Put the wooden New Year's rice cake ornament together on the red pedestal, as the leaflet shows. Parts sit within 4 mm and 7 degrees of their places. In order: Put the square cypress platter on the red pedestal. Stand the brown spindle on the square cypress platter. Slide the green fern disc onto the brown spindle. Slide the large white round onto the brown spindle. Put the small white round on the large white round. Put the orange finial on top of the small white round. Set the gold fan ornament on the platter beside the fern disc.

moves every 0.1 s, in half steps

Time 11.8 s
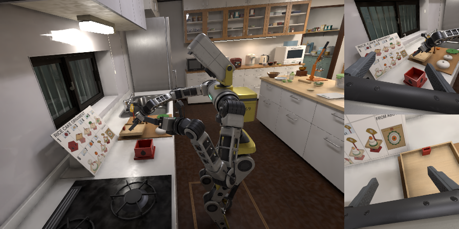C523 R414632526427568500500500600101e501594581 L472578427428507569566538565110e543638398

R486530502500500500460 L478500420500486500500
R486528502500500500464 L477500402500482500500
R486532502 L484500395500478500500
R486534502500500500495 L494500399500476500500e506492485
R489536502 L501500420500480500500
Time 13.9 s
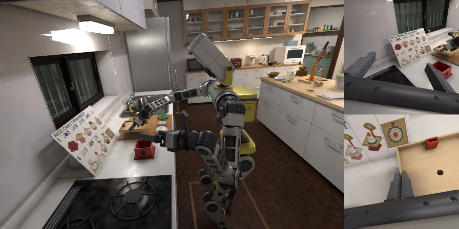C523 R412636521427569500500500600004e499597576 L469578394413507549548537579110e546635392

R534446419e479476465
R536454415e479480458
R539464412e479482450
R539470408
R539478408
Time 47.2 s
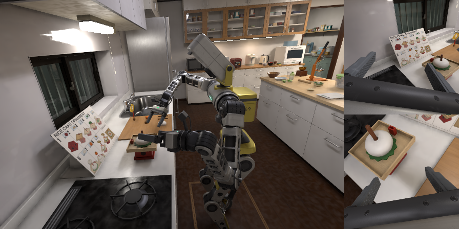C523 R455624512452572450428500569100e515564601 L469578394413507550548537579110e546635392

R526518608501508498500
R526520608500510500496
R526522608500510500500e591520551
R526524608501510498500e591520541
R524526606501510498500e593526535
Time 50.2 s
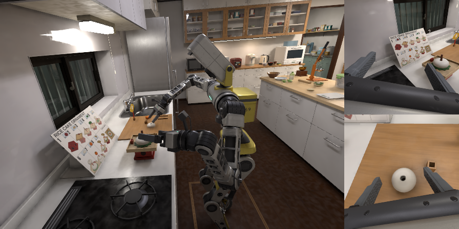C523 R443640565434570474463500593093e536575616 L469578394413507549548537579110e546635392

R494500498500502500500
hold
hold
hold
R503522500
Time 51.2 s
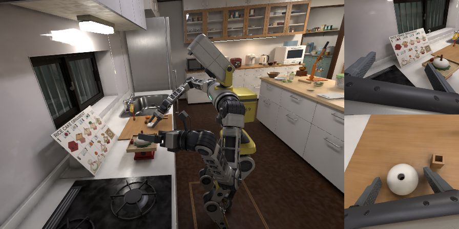C523 R442651564434571475464500593093e532580614 L469578394413507549548537579110e546635392

R498506499
hold
hold
R500500500500500500460
R500500500500500500460
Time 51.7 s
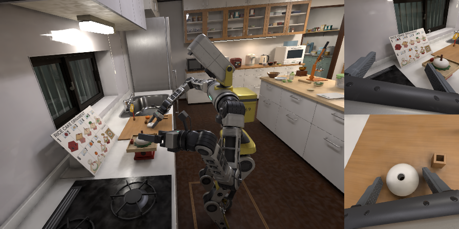C523 R442651564434570475464500593073e532581614 L469578394413507549548537579110e546635392

R500500500500500500460
R500500500500498500490
R500500500500498500490
R500500500500500500490
hold
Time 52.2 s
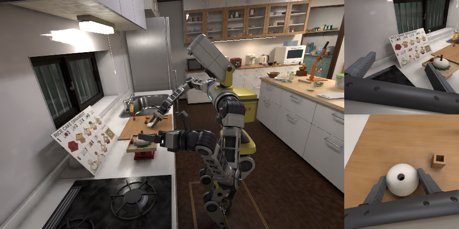C523 R441651564434570474464500593069e532580614 L469578394413507549548537579110e546635392

hold
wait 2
R501470496
R499438487
R498416469e502466501
R499410450e490464493
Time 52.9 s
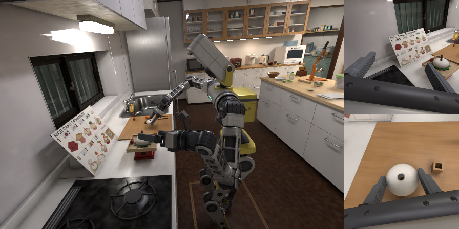C523 R441641561434570474464500593069e533576614 L469578394413507549548537579110e546635392

R500408436e481464489 Le500500500
R500412428
R497416422
R499428416
R498434407e448464460
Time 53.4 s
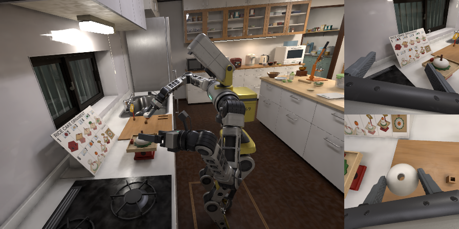C523 R442618542434571475464500593069e525568609 L469578394413507549548537579110e546635392

R498444403e443460452
R498456397e437466440
R498468393e436472432
R499480388e436478424
R500490387e439484417
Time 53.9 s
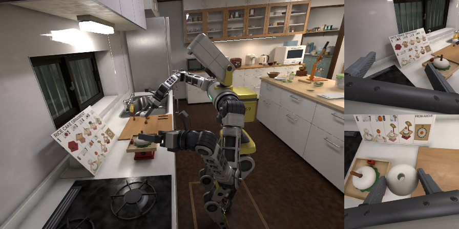C523 R442608517434571475464500593069e508559592 L469578394413507549548537579110e546635392

R497498387e442490409
R497504387e449494407
R499506391e456498404
R499506398e465502408
R500504418
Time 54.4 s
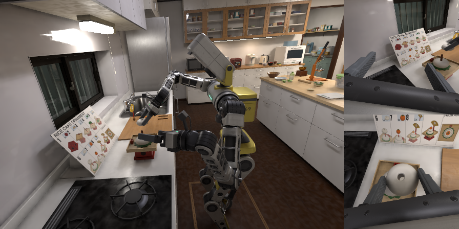C523 R442608484434571475464500593069e496558567 L469578394413507549548537579110e546635392

R500502441
R499500464
R500500480
hold
R500500497
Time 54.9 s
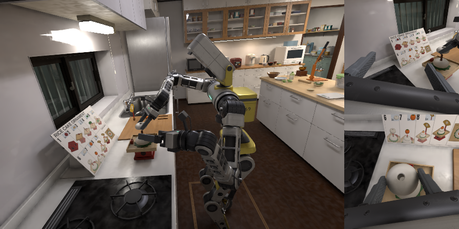C523 R442608475434570475464500593069e494559558 L469578394413507549548537579110e546635392

R500500500
hold
R500502500
R499516502
R500534500
R502550501
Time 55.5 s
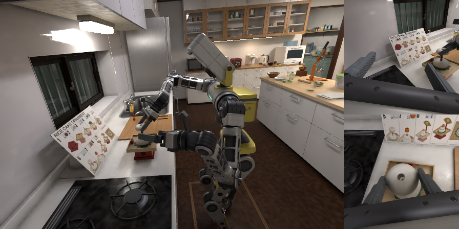C523 R442612475434570475464500593069e493561558 L469578394413507549548537579110e546635392

R500554500
R500546500e495522494
R500532500e498510496
R502520501
R502512501
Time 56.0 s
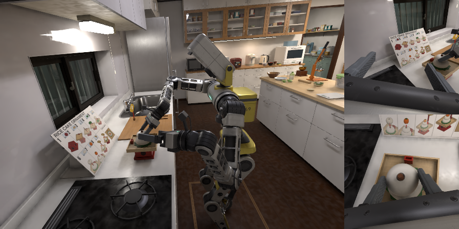C523 R442623475434570474464500593069e492566557 L469578394413507549548537579110e546635392

R500506500
hold
hold
R500500500502500501519
hold
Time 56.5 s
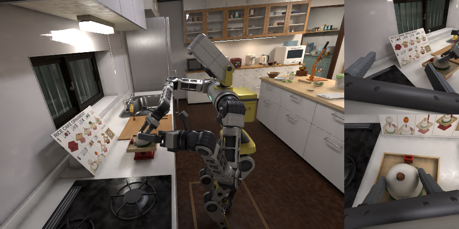C523 R442623475433570475464499593086e492566557 L469578394413507549548537579110e546635392

R500500500500500500500
hold
hold
hold
R520480507
R537460517
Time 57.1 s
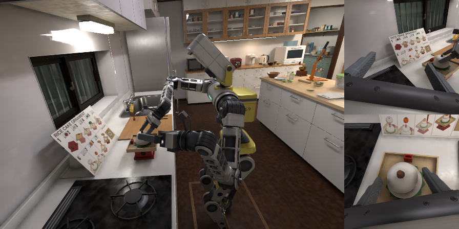C523 R444621476433570475464499593088e492565558 L469578394413507549548537579110e546635392

R547448534
R545454554500502500496
R523476581e528480577
R502498600500504500497e535494589
R489512611e541508594
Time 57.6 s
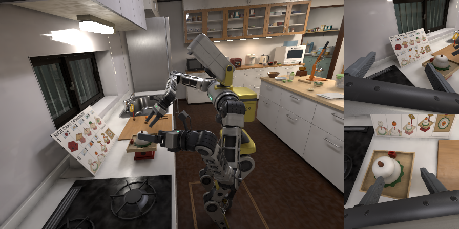C523 R450614495433570476466499594081e498559575 L469578394413507550548537579110e546635392

R487516611500504500497e547516593
R487516611500504500500e552514585
R487516611500504500497e559516582
R487514611500504500500e564516576
R488516609500504500497e565516567
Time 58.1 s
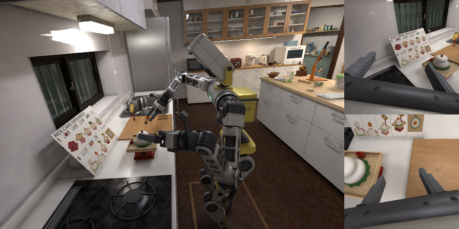C523 R446618525432570478469500595071e513563599 L469578394413507550548537579110e546635392

R485516610500504500500e567516561
R487518611500504500500e567518553
R487520611500504500500e563516543
R488520609500504500496
R486520608500504500500
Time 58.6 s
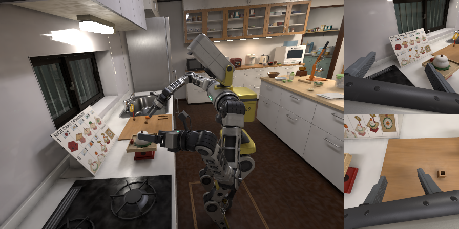C523 R442623555431569480472500596068e530568613 L469578394413507549548537579110e546635392

R486524608500506500500
R488526609
R488528609500504500497e538508515
R489530608500504500500
R487530607502504501500
